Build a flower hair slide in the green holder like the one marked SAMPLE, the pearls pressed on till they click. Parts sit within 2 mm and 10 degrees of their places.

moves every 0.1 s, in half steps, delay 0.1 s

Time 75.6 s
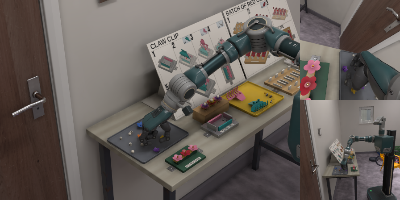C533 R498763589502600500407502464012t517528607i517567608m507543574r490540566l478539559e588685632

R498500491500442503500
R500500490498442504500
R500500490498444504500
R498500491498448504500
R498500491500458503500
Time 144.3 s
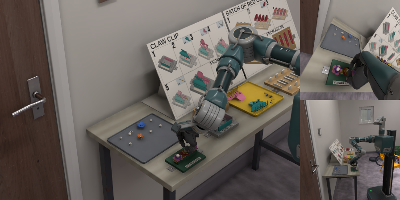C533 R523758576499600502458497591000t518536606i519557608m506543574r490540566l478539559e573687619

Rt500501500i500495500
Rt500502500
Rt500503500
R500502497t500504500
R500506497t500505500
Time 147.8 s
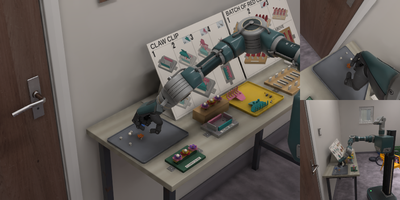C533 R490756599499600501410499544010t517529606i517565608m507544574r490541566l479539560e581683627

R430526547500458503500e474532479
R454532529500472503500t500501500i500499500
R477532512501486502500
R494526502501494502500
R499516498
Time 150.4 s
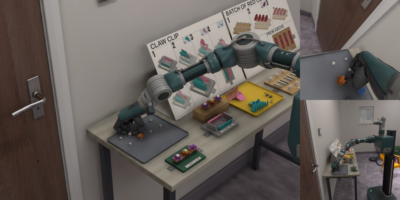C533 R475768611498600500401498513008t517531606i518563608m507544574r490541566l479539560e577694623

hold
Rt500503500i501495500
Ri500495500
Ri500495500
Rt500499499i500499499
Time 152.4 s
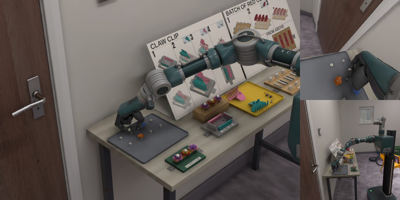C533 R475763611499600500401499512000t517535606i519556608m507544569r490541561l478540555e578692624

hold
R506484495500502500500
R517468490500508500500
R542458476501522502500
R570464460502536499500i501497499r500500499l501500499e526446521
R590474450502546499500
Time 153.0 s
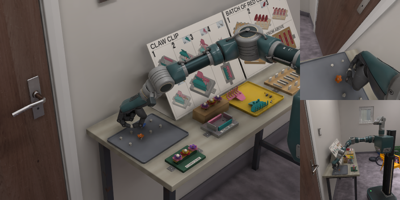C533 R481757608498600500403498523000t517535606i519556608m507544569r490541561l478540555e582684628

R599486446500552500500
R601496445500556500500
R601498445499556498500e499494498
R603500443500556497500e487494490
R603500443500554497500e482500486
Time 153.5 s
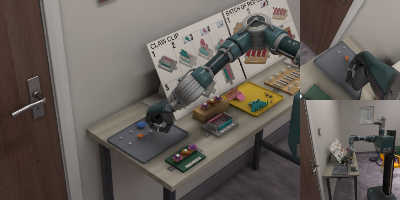C533 R506754594497600501424497565000t517535606i519555608m507544569r490541560l479540555e585680629

R599502446500552497500e476510481
R592502449500550497500e473516480
R570510460500538497500e476520481
R547520473500524497500
R524522485500512497500
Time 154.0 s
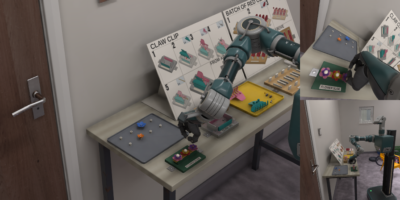C533 R528756583498600502456497590000t517535606i519555608m507544569r490541560l479540555e580684626

R508514494
R502508496
R500504497
R500502497
hold
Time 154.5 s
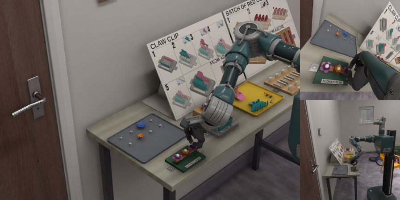C533 R530759582498600502459497591000t517535606i519555608m507544569r490541560l479540555e579685625

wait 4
R502500499
R503502498
R503504498
R500506497
R500508497
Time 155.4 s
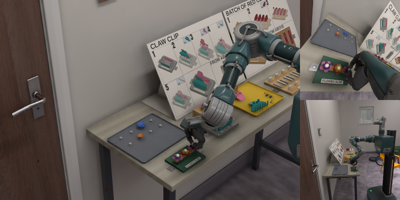C533 R530759582499600502458497591000t517535606i519555608m507544569r490541560l479540555e579686625

R500506497
hold
hold
Rt501502500i500498499
Rt500501500i500499500
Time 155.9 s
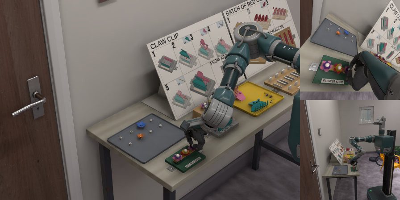C533 R530761582499600502459497591000t517535606i519555608m507544569r490541560l479540555e579687625

Rt500499500i500501500
hold
Rt500498500i500502500
Rt500497500i500503500
Rt500496500i500503500
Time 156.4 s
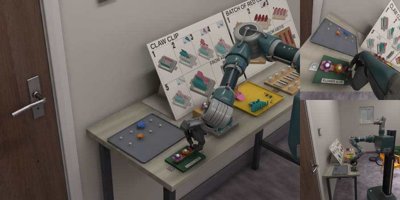C533 R530761582499600502458497591003t517533606i519557608m507544569r490541560l479540555e579687625

Rt500499500i499504500m500500502r500500502l500500502
Rt500501500i499503499m500500504r500499503
R500494497m499500504r500498503l500500503
R502488499m499500503r500499503
R500486500
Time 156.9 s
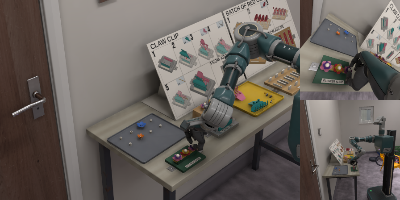C533 R530760582499600502458497591007t517531606i518562608m506544572r490540563l479540557e579687625

R498490501499500498500m500500501l500499501
Rr500501501
R500498500m500500501l500499501
hold
hold
hold
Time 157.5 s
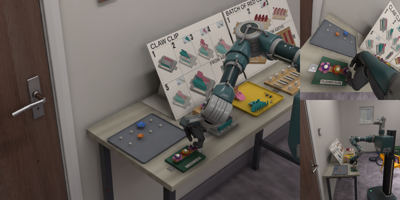C533 R530758582499600501458498591006t517532606i518562608m506543574r490540566l478539559e580685626

Rt500505500i500495500
hold
Ri500495500
Ri501495500
Rt500501500i501495500
Rt500501500i501495500
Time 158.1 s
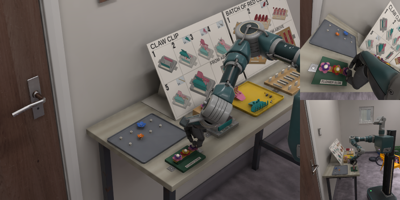C533 R530758582499600501458498591000t517537606i519555608m506543574r490540566l478539559e580685626

Rt500502500i500496500
Rt500503500
R500502497t500504500
R500506497t500505500
R500510497t501503498i501496497
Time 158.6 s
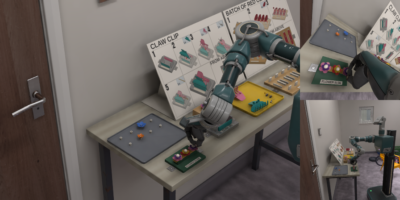C533 R530758582499600501458498591000t517540607i519552609m506543574r490540566l478539559e580685626

R500512497i501496498m500500497r500500498l501501498
R502514499t502507496i502491495r500500497
R502516499t503519488i504481486m500500497l501500497
R503520498t506528477i507474475m500500497r500500497l500500498
R503524498t506530475i507473473m500500497r500500497l500500498
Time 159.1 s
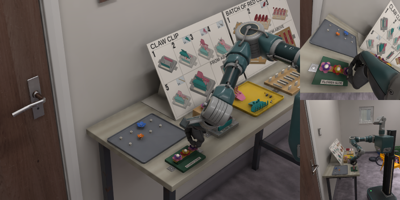C533 R530759582498600502458498591000t517541604i519550607m506544571r490540563l479540556e580686626

R503526498m500500497r500500497l500500498
R502530499m500500497r500500497l500501498
R502534499i507472474m500500497l500501498e496510498
R500500500499500498500t506528477m500500497r500501497l500501498e501500502
Ri507471476m500500497l500501498
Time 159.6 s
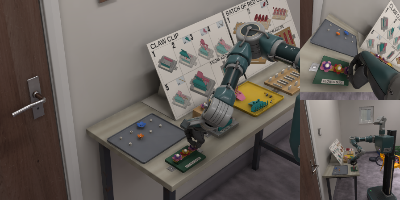C533 R530760582498600502458498591000t517543603i519553605m506544566r490540559l479541553e579687625

Ri507471474m500501498
Rt507526475i508470473r499501499l500501499
Rm500501499
Rr499501499
R503502498502500499500t507525475i508471473r500501499
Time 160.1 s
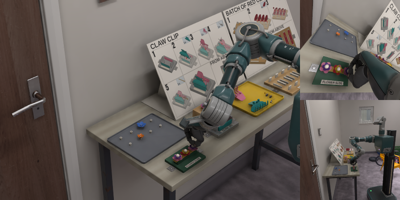C533 R529759582498600501458498591000t517544605i519553607m506545563r490542556l478542551e580687626

R503496498t506522479i507473477m500501498r500501498l500501498
R503486498t505520482i506476480l500500499
R502470499t502508495i503487493m500499502r500499501l501499501
R500454497t499484508i498514507m500499506r500499504l502497504
R498440497502496503500t496467511i496534510m500498512r500498508l501497509
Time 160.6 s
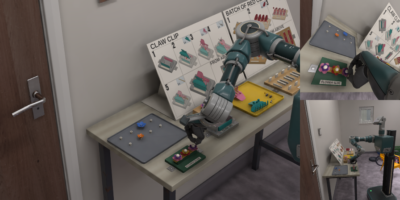C533 R530754582499600502459498591000t517542606i519553609m506544564r490542557l479541552e580684626

R496432498504490509500t497465509i497534508r500499506e514456509
R493432498509482516500m500500506e516452508
R490436497511474522500t501492500i500505500r500500502e523454510
R488442497513466528500r500500502
R487444500516462531500r500500502
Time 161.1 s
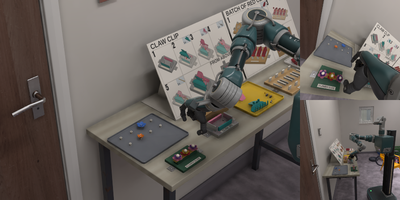C533 R528739582486599507446486583043t515508616i516586617m506544574r490540564l479539559e584675628

R487450500517460532500t500501500i499499500r500500502
R487456500517458532500
R486464498517460532500e547490530
R487468500516464531500e546494525
R489476498512468526500t500501500i500499500e545500524
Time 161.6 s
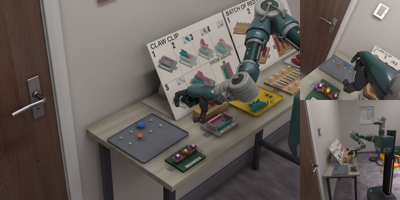C533 R523727583455589511429457556041t515509616i515585617m506544574r490540566l479539559e594669634

R492482499508474521500
R494486499506482515500
R496492498504490509500
hold
R499498496501498502500
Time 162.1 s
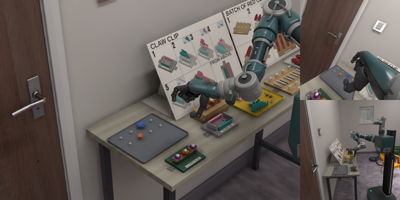C533 R520723583442581508427444540040t515510616i515585617m506544574r490540566l479539559e603670638

hold
hold
hold
hold
hold
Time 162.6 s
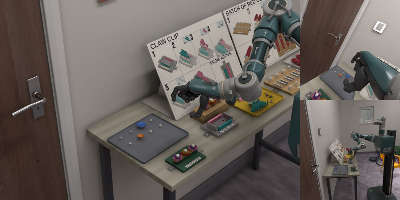C533 R520723583441581507427444539040t515510616i515585617m506544574r490540566l479539559e603670638

hold
hold
hold
hold
hold
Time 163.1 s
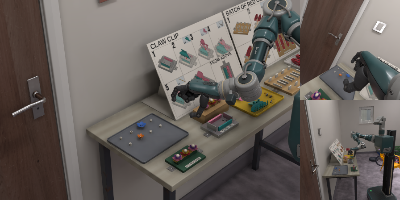C533 R520723583441581508427444539040t515510616i515585617m506544574r490540566l479539559e603670638

done
